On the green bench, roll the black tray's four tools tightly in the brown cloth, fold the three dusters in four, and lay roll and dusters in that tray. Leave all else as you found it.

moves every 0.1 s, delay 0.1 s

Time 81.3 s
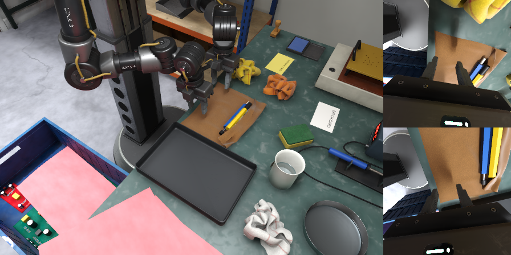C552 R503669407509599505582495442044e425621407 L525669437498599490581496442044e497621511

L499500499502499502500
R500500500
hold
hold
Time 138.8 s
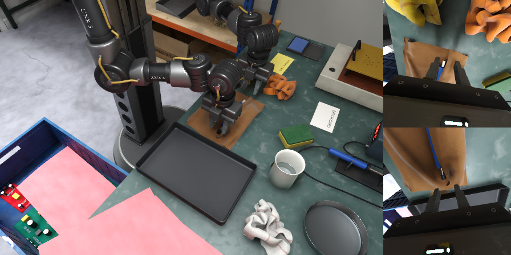C552 R520666384500600500582500443035e446620401 L551667428501600502582500442035e518619497

hold
R500500500
hold
hold
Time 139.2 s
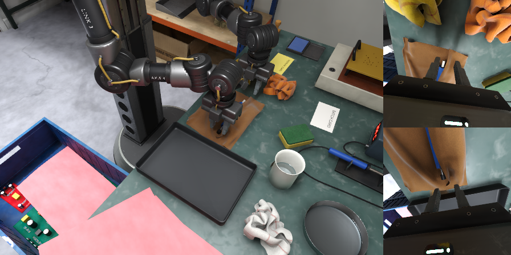C552 R520667384500600500582500443035e446620401 L551667428501600502582500442035e518619497

hold
R501507499500500500496 L503507498500500500495
R502513499500500500493 L506513496
R502515499 L507514496500500500495
R502513499 L505513497
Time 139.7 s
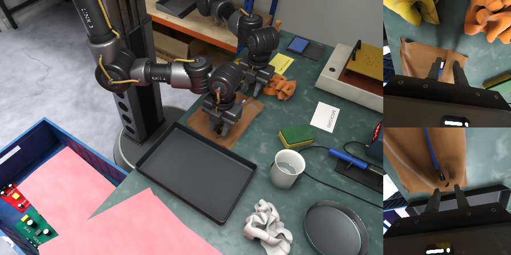C552 R521670383500600500582500443028e447620403 L553670427501600502582500442026e519618496

R501512500 L502512499
R500511500 L500511500
R499510500 L500510500
R499509500 L500510500
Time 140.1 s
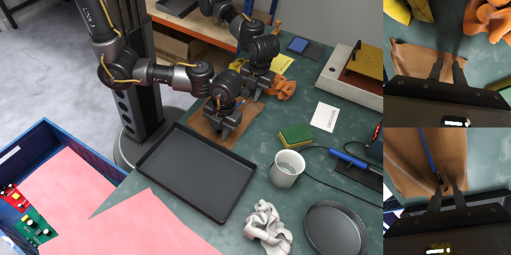C552 R521675383500600500582500443028e447620405 L554675426501600502582500442026e520618495

R500508500 L500508500
R500507500 L500507500
L500504500
R500501500
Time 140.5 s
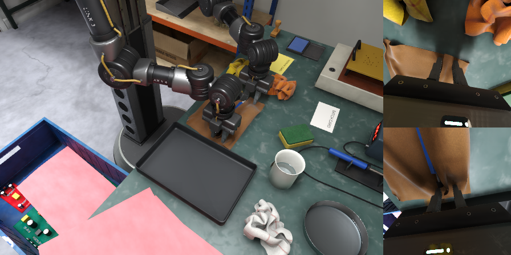C552 R521678383500600500582500443028e448620406 L554679426501600502582500442026e521618495

hold
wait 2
R500500500500500500494 L501500500500500500494
L502500499
R501500500500500500493 L502500499500500500493
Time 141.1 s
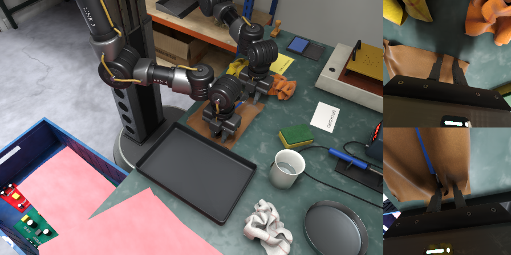C552 R521679383500600500582500443028e448620406 L554679426501600502582500442026e521618495

R501500500500500500493 L502500498500500500493
L502500498500500500493
R500500499500500500494 L502500499500500500494
L502500499500500500496
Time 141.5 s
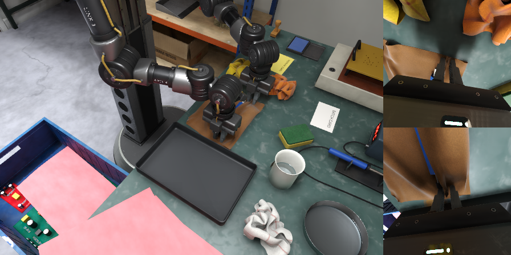C552 R521679383500600500582500443010e448620406 L555679425501600502582500442009e522618494

R501499500500500500497 L502500499500500500497
R501499500 L502500498
R501500499500500500497 L501501498500500500497
hold
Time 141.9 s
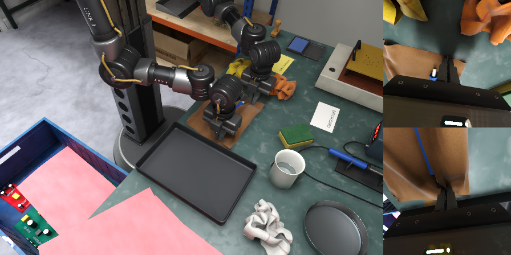C552 R522678383500600500582500443002e448620406 L556679425501600502582500442002e522617494

L500500500
R500501500499500500504 L500500500500500500504
hold
hold
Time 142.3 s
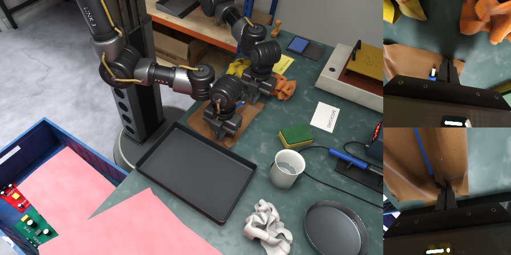C552 R522678383500600500582500443002e448620405 L556679425501600502582500442003e522617494

hold
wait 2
R501495499 L500495500
R502488498 L501489500
R503486498 L502487499
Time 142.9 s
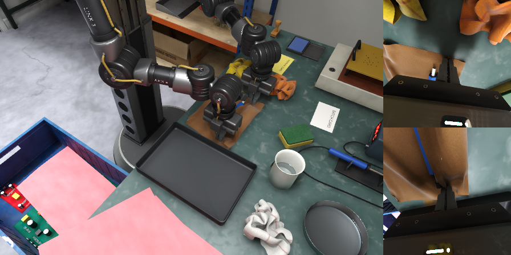C552 R522678383500600499582500443002e448620405 L556678425501600502582500442003e522617494

R504487498 L502489498
R505489496 L503490497
R507490495 L504491497
R508490494 L506492496
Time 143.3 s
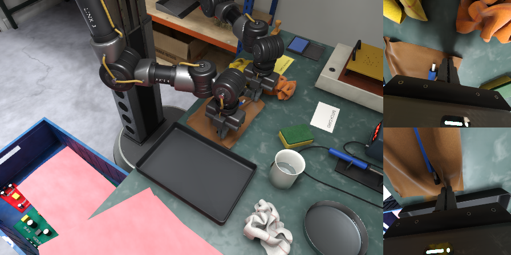C552 R524672381500600499582500443002e450620402 L557673424501600502582500442003e522617492

R510491493 L508493495501500499500
R512492491 L510493494
R512493492 L510494493
R507496495 L506497496
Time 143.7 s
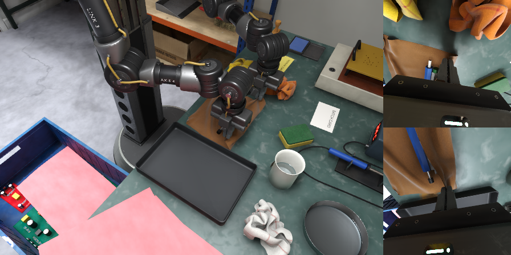C552 R528668378500600499582500443002e455618400 L561670421502600503582500442003e525616489

R502499498
L500500500
hold
hold
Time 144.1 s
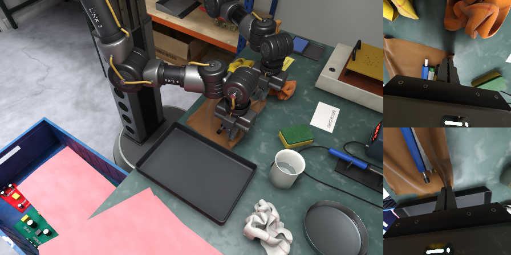C552 R529667377500600499582500443002e456618400 L562669421502600503582500442003e526615489

hold
R509501494 L508501495501500500500
R518502488 L516501491
R520504486 L519502489501500499500
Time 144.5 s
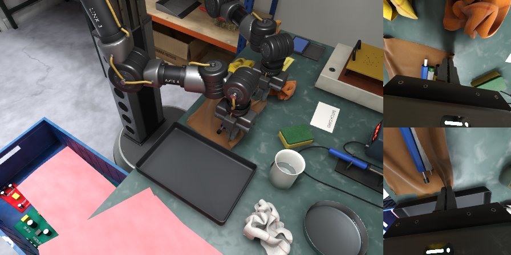C552 R531668376500600499582500443002e457618399 L563669420502600503582500442003e527615487

R517506487 L517505491
R513509490 L513507493
R510512492 L509509495
R509514494 L508512495
